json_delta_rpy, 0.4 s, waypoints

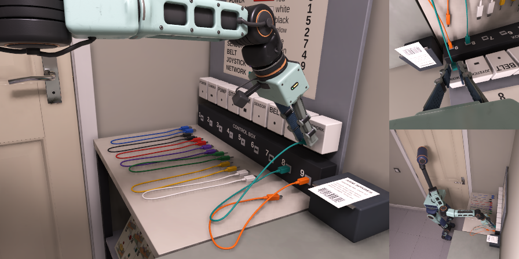R 770 -238 159, 58 0 -81, 0 100 0, 22. Base. Camera 249 -744 405, 42 84 -33, 90 -44 1

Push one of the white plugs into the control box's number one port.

{"arm": {"position": {"x": -3.6, "y": 0.9, "z": 3.8}, "rotation": {"roll": 0.0, "pitch": 0.1, "yaw": 0.1}}}
